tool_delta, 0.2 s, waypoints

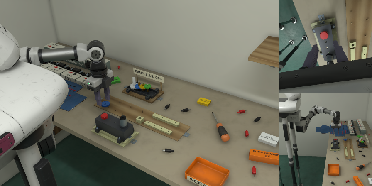R -196 736 1092, 1 100 -1, 60 1 80, 40. Camera 892, -3 55 84, 100 6 0

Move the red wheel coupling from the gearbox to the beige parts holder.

R502498521500500500500
